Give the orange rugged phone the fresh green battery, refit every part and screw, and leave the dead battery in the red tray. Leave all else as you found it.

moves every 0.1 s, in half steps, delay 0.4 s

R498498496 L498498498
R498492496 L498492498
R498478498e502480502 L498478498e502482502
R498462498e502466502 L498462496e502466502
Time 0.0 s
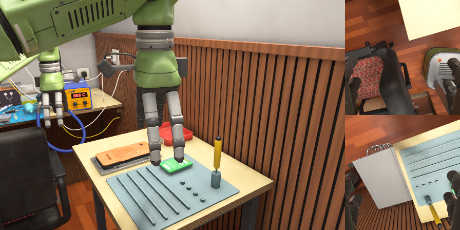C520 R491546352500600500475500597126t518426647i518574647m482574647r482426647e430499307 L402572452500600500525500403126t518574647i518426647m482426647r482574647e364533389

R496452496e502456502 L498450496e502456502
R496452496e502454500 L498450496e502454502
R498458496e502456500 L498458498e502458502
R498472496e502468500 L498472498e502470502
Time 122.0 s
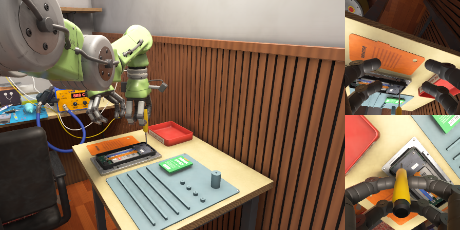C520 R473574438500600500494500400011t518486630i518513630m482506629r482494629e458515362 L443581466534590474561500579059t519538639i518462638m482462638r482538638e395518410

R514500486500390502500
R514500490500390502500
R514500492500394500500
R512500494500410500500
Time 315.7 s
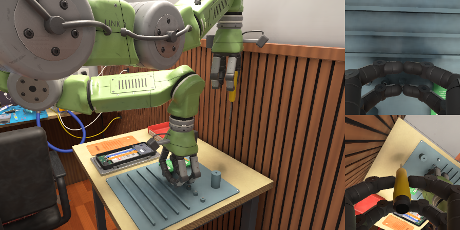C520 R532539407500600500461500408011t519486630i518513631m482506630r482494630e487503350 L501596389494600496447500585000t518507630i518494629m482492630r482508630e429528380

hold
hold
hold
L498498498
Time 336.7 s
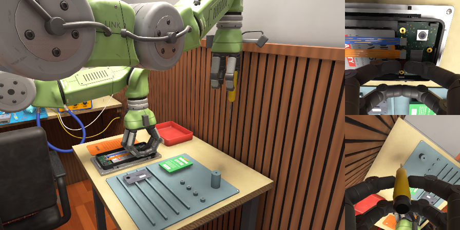C520 R532539407500600500461500408011t519486630i518513631m482506630r482494630e487504351 L476595425507599490585500553003t518509631i518490631m482495629r482505629e407533389

Ri502485491 L496486496
Ri502485491 L498492500
Ri502485491
Ri502485491
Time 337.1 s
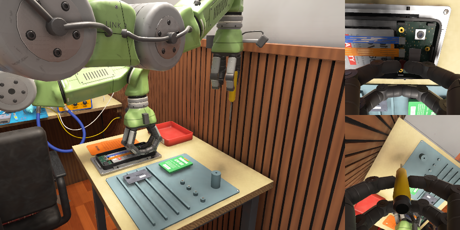C520 R532539407500600500461500408011t519486630i518513631m482506630r482494630e487504351 L476593425507599490585499553003t518509631i518490632m482495629r482505629e407532390

Ri502485491
Ri502485491
Ri502485491
Ri502485491
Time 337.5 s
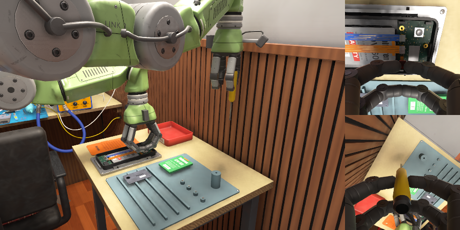C520 R532539407500600500461500408011t519486630i518513631m482506630r482494630e487504351 L476591425507599490585500553003t518509631i518490632m482495629r482505629e407532390

Ri502485491
Ri503485491 L502494488
Ri503485491 L513488470
Ri503485491 L523486449
Ri503485491 L532492431
Ri503485491 L538496421500498500500
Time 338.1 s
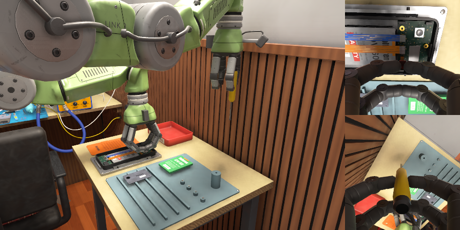C520 R532539407500600500461500408011t519486630i518513631m482506630r482494630e487504351 L476591425507599490585500553003t518509631i518490632m482495629r482505629e407532389

Ri503485491 L540498417
Ri503485491 L540498419
Ri503485491 L540498419
Ri503485491 L540498419
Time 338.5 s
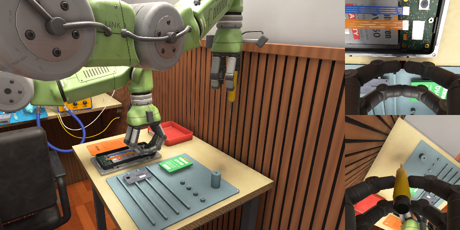C520 R532539407500600500461500408011t519486630i518513631m482506630r482494630e487504351 L481589415507599490585500553003t518509631i518490632m482495629r482505629e408532387

Ri503485491 L538498417498498498500
Ri503485491 L532504427
Ri503485491 L525512445
Ri503485491 L515522466
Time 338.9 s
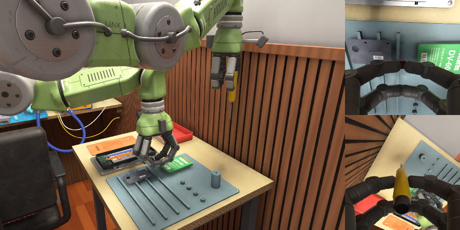C520 R532539407500600500461500408011t519486630i518513631m482506630r482494630e487504351 L490589398506599490584500554003t518509631i518490632m482495629r482505629e412532382

Ri503485491 L504528486
Ri503485491 L498528498
Ri503485491 L496520502
Ri503485491 L498508500
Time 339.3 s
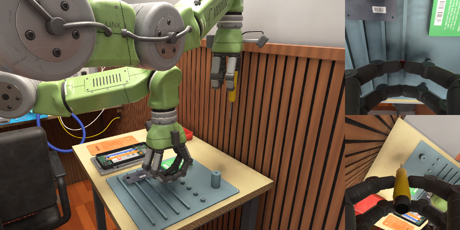C520 R532539407500600500461500408011t519486630i518513631m482506630r482494630e487504351 L497591383507599490584500555003t518509631i518490632m482495629r482505629e416532379

Ri503485491
Ri503485491
Ri503485491
Ri503485491
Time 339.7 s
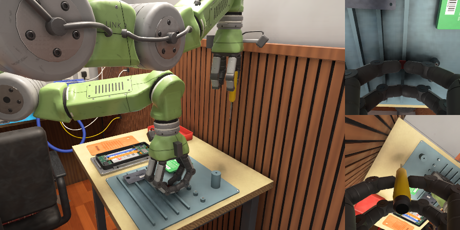C520 R532539407500600500461500408011t519486630i518513631m482506630r482494630e487504351 L498596381507599489584500555003t518509631i518490632m482495629r482505629e417533378

Ri503485491 Lt500494495i500511493m500508495r500492495
Ri503485491 Lt500501500i500501500m500501500r500499500
Ri503485491 Li500499500m500499500r500501500
Ri503485491 Lt500502500i500498500m500499500r500501500
Ri503485491 Lt500503500i500497500m500498499r500502499
Ri503485491 Lt500503500i500497499m500495500r500504500
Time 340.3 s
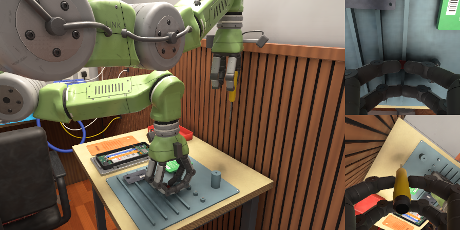C520 R532539407500600500461500408011t519486630i518513631m482506630r482494630e487504351 L498596381507599490584500555003t518509631i518490632m482495629r482505629e417533378

Ri503485491 Lr500505501
Ri503485491 L498498500i500499499
Ri503485491 L498488500m500498501
Ri503485491 L498470500
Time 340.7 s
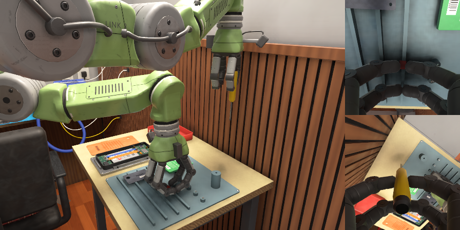C520 R532539407500600500461500408011t519486630i518513631m482506630r482494630e487504351 L498596381507599490584500555006t518511631i518489632m482493630r482507629e417533378

Ri503485491 L486458510
Ri503485491 L461456525
Ri503485491 L435466542
Ri503485491 L417482556498502500500
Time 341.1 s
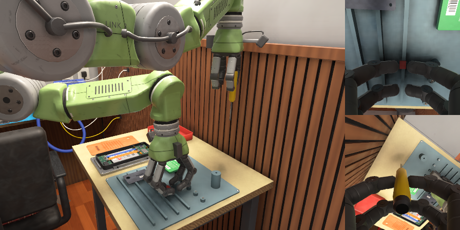C520 R532539407500600500461500408011t519486630i518513631m482506630r482494630e487504351 L498596382507599489584500555010t518513631i518487631m482488630r482512630e417533378

Ri503485491 L408496564
Ri503485491 L408500566498500500500
Ri503485491 L408500564498500500500
Ri503485491 L408500564
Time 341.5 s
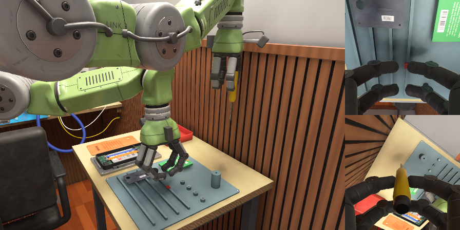C520 R532539407500600500461500408011t519486630i518513631m482506630r482494630e487504351 L489587388508599489584499555010t518513631i518487631m482488631r482512630e406534379

Ri503485491 L415502558500502502500
Ri503485491 L429502548
Ri503485491 L443500539500502500500
Ri503485491 L453500531
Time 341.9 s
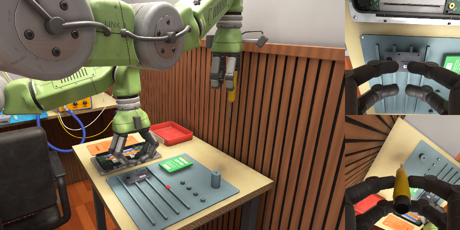C520 R532539407500600500461500408011t519486630i518513631m482506630r482494630e487504351 L472587400509599487584499554010t518513631i518487631m482488631r482512630e395535379

Ri503485491 L467504521
Ri503485491 L482512510
Ri503485491 L494512502
Ri503485491
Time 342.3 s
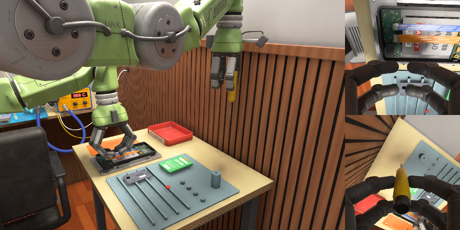C520 R532539407500600500461500408011t519486630i518513631m482506630r482494630e487504351 L456587411509599487585500553010t518513631i518487631m482488631r482512630e387534377

Ri503485491
Ri503485491
Ri503485491
Ri503485491
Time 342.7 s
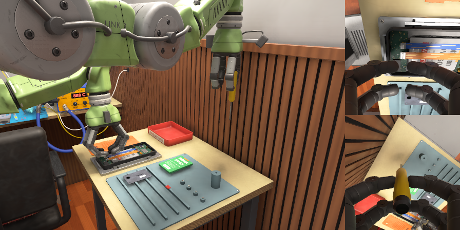C520 R532539407500600500461500408011t519486630i518513631m482506630r482494630e487504351 L452589414509599487585500553010t518513631i518487631m482488631r482512630e385534376

Ri503485491
Ri503485491 L498500500
Ri503485491
Ri503485491 L500508498498500504500
Ri503485491 L500524498496500508500
Ri503485491 L500530498494502508500
Ri503485491 L500522498496502506500
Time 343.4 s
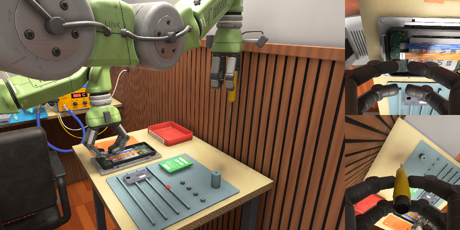C520 R532539407500600500461500408011t519486630i518513631m482506630r482494630e487504351 L452589414509599487585500553010t518513631i518487631m482488631r482512630e385534376

Ri503485491 L500512498
Ri503485491 L498508498
Ri503485491 L496506498
Ri503485491 L496506498
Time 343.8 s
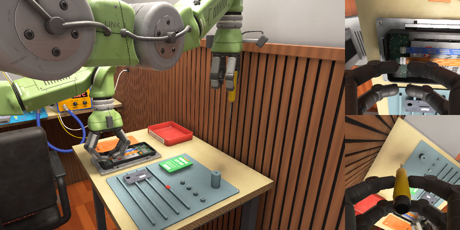C520 R532539407500600500461500408011t519486630i518513631m482506630r482494630e487504351 L452593414504599484585505553010t518513631i518487631m482488631r482512630e387535378

Ri503485491
Ri503485491
Ri503485491 Lt500500501i500501500
Ri503485491 Lt500495501i500505500m500505500r500495500
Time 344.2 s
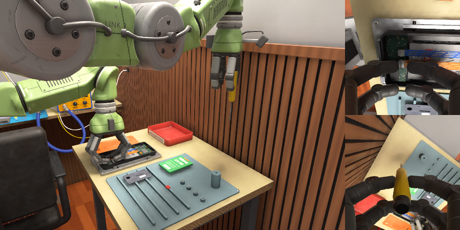C520 R532539407500600500461500408011t519486630i518513631m482506630r482494630e487504351 L452595414503599484585506552009t518513630i518487631m482488631r482512630e388535378

Ri503485491
Ri503485491 Li500499500m500505500
Ri503485491 Lt500497500i500499500m500505500r500495500
Ri503485491 Lt500497500
Ri503485491 Lt500499500m500501499r500499500
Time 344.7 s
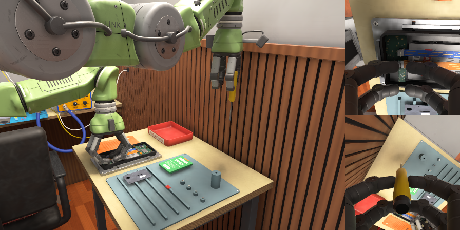C520 R532539407500600500461500408011t519486630i518513631m482506630r482494630e487504351 L452595414503599484585506552006t518510630i518488631m482490631r482510630e388535378

Ri503485491 Lt500497498i500509496m500508494r500493495
Ri503485491 Lt500492494i500517490m500516488r500485489
Ri503485491 Lt500488491i500522485m500521484r500480484
Ri503485491
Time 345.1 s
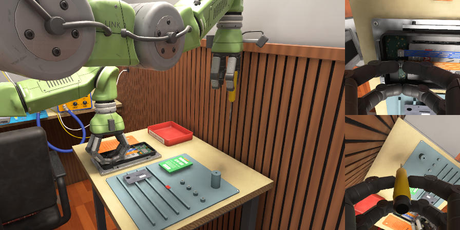C520 R532539407500600500461500408011t519486630i518513631m482506630r482494630e487504351 L453595414503599484585506552003t518506630i518488630m482493632r482507631e388535379

Ri503485491 Lt500487490i500522485r500480485
Ri503485491
Ri503485491
Ri503485491
Ri503485491
Ri503485491
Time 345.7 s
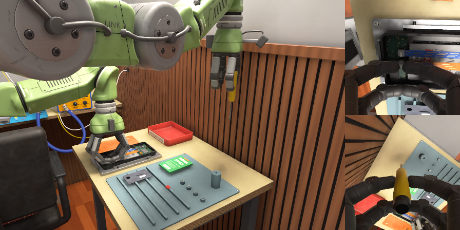C520 R532539407500600500461500408011t519486630i518513631m482506630r482494630e487504351 L452595414503599484585506552002t518507630i518488630m482494630r482506630e388535379

Ri503485491 L496500498
Ri503485491 L496498498
Ri503485491 L496496498
Ri503485491 L496494496
Ri503485491 L498492496
Ri503485491 L498486498
Ri503485491 L498476498
Ri503485491 L498478496t500487490i500519486m500519487r500481487
Ri503485491 L500490498t500491494i500514491m500513492r500487492
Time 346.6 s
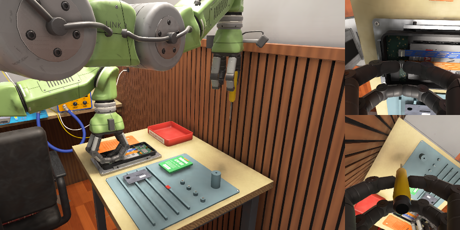C520 R532539407500600500461500408011t519486630i518513631m482506630r482494630e487504351 L452595414503599483585506552002t518507631i518489631m482494630r482506630e388535378

Ri503485491 Lt500494495i500510493m500510494r500490494
Ri503485491
Ri503485491 Lr500490494
Ri503485491 Li500510494
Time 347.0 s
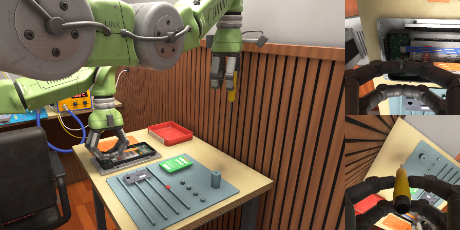C520 R532539407500600500461500408011t519486630i518513631m482506630r482494630e487504351 L452591414503599483585506552002t518507631i518489631m482494630r482506630e388534378

Ri503485491
Ri503485491
Ri503485491
Ri503485491 L502492492500500498500
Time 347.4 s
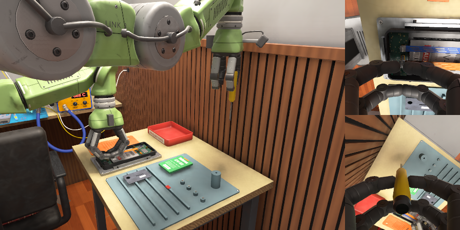C520 R532539407500600500461500408011t519486630i518513631m482506630r482494630e487504351 L452591414503599483585506552002t518508630i518489631m482495630r482506630e388534378

Ri503485491 L511482480496500496500
Ri503485491 L521480461
Ri503485491 L532488441496498498500
Ri503485491 L540496429
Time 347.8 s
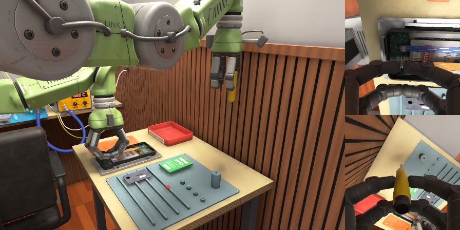C520 R532539407500600500461500408011t519486630i518513631m482506630r482494630e487504351 L452591414503599483585506552002t518508630i518489631m482495630r482506630e388534378

Ri503485491 L542498427t500493495i500511493m500511493r500489493
Rt499508496i503485491 L542500427500500502500t500491494i500513492m500513492r500487492
Ri503485491 L544498427t500490493i500515490m500515490r500485490
Ri503485491 L542500427498500500500t501488492i500517488m500517488r500483488
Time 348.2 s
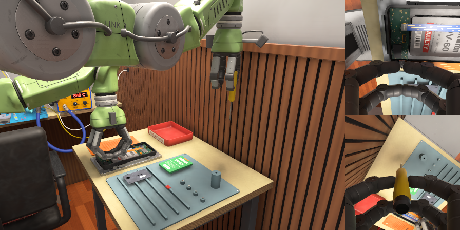C520 R532539407500600500461500408011t519486630i518513631m482506630r482494630e487504351 L457588407505598481585506553002t518508630i518489631m482495630r482506630e388534377

Ri503485491 L540500431t501487491i500519487m500519487r500481487
Ri503485491 L531508443t500486490i500521485m500521485r500479485
Rt501508496i503485491 L519518464t500486489
Ri503485491 L506528482t500484487m500522484
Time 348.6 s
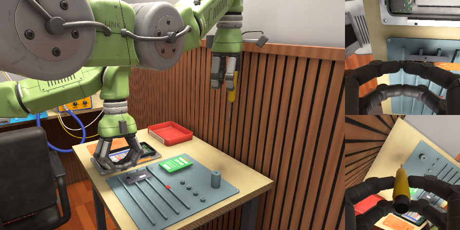C520 R532539407500600500461500408011t518486631i518513631m482506630r482494630e487504351 L466588391504598482585507553002t518508630i518489631m482495630r482506630e391535377

Ri503485491 L502530494t500486489i500519488m500520486r500480486
Ri503485491 L498526500t499490493i500514493m500514491r500486491
Ri503485491 L498516500t499492494i500510494m500511493r500489493
Ri503485491 L498508500
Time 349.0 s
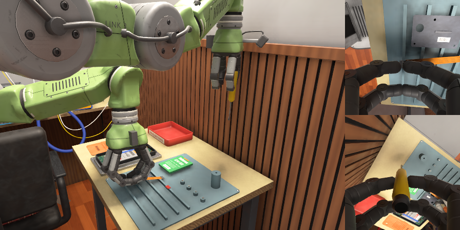C520 R532539407500600500461500408011t518486631i518513631m482506630r482494630e487504351 L473590380504598481585507553001t519508631i518490630m482495630r482506630e395537376

Ri503485491 Lt500493495i500511493
Ri503485491 Lt500492495i500514492m500513492r500487492
Ri503485491 Lt500490494i500516490m500515490r500485490
Ri503485491 Lt500489492i500518488m500517488r500483488
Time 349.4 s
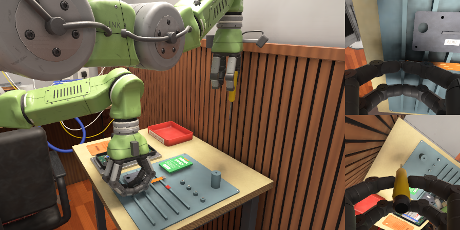C520 R532539407500600500461500408011t519486631i518513631m482506630r482494630e487504351 L473596379504598480585507553002t518507631i518489631m482495631r482506631e395538376

Ri503485491 Lt500494497i500510495m500509495r500491495
Ri503485491 Lt500500499i500501500m500501500r500499500
Ri503485491 Lt500501500i500499500m500499500r500501500
Ri503485491 Lt500502500i500498500m500498500r500502500
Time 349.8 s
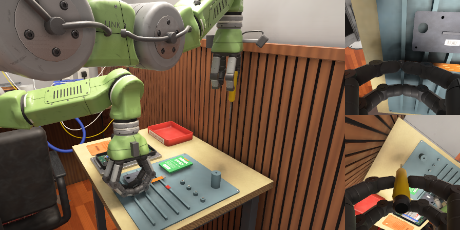C520 R532539407500600500461500408011t519486631i518513631m482506630r482494630e487504351 L473596379504598481585507553002t518507630i518489631m482495631r482506631e395538376

Ri503485491 Lt500503500i500497499m500498499r500502499
Ri503485491 Lt500504501i500496500m500497500r500503500
Ri503485491 Lt500505501m500497500r500503500
Ri503485491 Lt500505501i500500501
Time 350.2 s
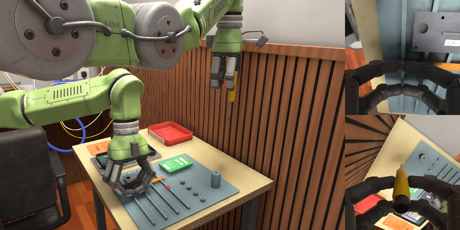C520 R532539407500600500461500408011t519486631i518513631m482506630r482494630e487504351 L473596379504598481585507553002t518507630i518489631m482493631r482507631e395538376

Ri503485491
Ri503485491 Lt500503501i500502500
Ri503485491 L500488498
Ri503485491 L500470498
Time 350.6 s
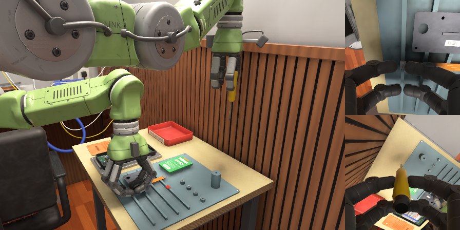C520 R532539407500600500461500408011t519486631i518513631m482506630r482494630e487504351 L473596379504598481585507553009t518510630i518485631m482491631r482510631e395538376

Ri503485491 L490458514t500499500m500498499r500502499
Ri503485491 L473458539502498500500r500502500
Ri503485491 L456470565504498498500i500501499m500498500r500501500
Ri503485491 L446486585506500498500
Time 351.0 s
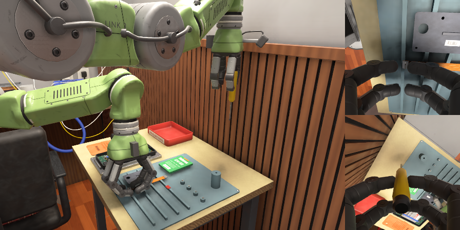C520 R532539407500600500461500408011t519486631i518513631m482506630r482494630e487504351 L473595379504598481585507553011t518514630i518486632m482490631r482511631e395538376

Ri503485491 L442496593506500498500
Ri503485491 L440500594506500498500
Ri503485491 L446500587506502498500
Ri503485491 L454502573504502498500
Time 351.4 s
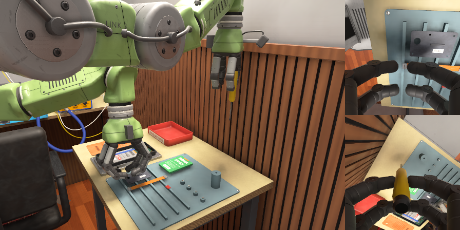C520 R532539407500600500461500408011t519486631i518513631m482506630r482494630e487504351 L469587387506598482584505554010t518513630i518487631m482488630r482512631e391536377

Ri503485491 L462500559504500498500
Ri503485491 L469500547
Ri503485491 L479504533
Ri503485491 L490512516
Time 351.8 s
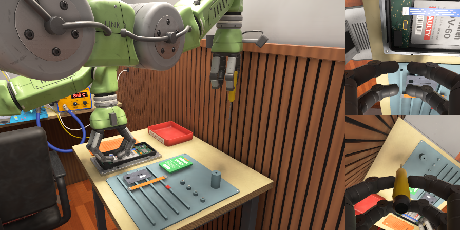C520 R532539407500600500461500408011t519486631i518513631m482506630r482494630e487504351 L457587406508599485585501553010t518513630i518487631m482488631r482512631e386535376

Ri503486491 L496512504
Ri503486491 L498506500
Ri503485491
Ri503485491
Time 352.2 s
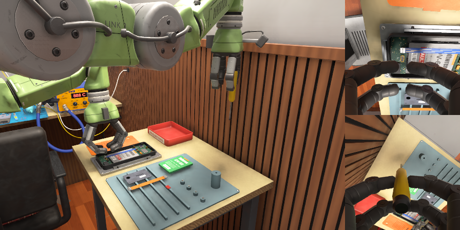C520 R532539407500600500461500408011t519486631i518513631m482506630r482494630e487504351 L450587417509599486585500553010t518513630i518487631m482488631r482512631e385535377

Ri503485491
Ri503486491
Ri503486491
Ri503486491
Ri503486491
Ri503486491 L498508498498500504500
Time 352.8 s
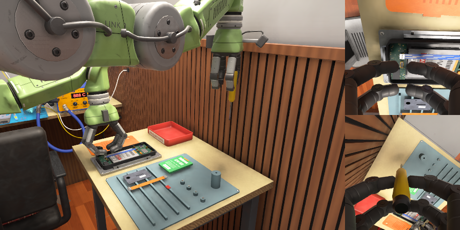C520 R532539407500600500461500408011t519486631i518513631m482506630r482494630e487504351 L450589418509599487585500553010t518513630i518487631m482488631r482512631e385535377

Ri503486491 L500524498496502508500
Ri503486491 L500528498496502508500
Ri503486491 L500522498496500506500
Ri503486491 L500512500
Ri503486491 L498508498500500500500
Ri503486491 L498506498
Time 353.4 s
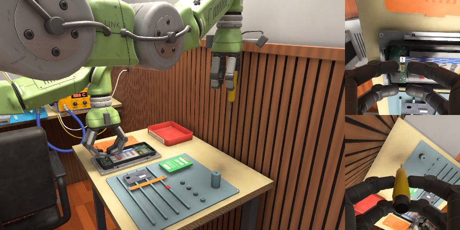C520 R532539407500600500461500408011t519486631i518513631m482506630r482494630e487504351 L450593418504599484585505553010t518513630i518487631m482488631r482512631e388536378

Ri503486491
Ri503486491 Lt501500501
Rt500508495i503486491
Ri503486491
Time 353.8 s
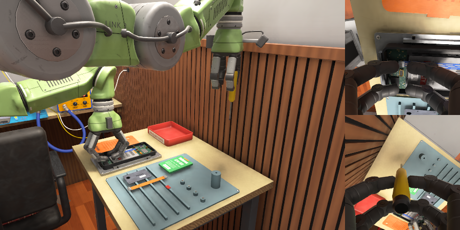C520 R532539407500600500461500408011t519486631i518513631m482506630r482494630e487504351 L450595418503599484585506553009t518512630i518488630m482488631r482512631e388536379

Ri503486491 Lt500496501i500504501m500505500r500495500
Ri503486492
R498498498i503486492 Li500499501m500505500r500495500
Ri503486492 Lt500496501i500499500m500505500r500495500
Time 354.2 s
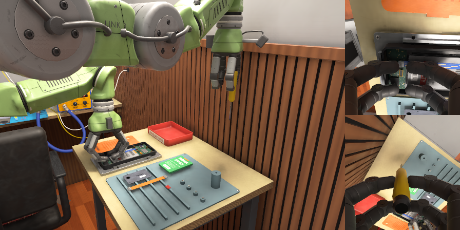C520 R532539407500600500461500408011t519486631i518513631m482506630r482494630e487504351 L450595418503599484585506553008t519512630i518488630m482488631r482512631e388536379

Ri503486492
Ri503486492 Lt500497500
Ri503486492 Lt500498497i500509495m500508494r500492494
Ri503486492 Lt500493494i500518490m500516488r500484488
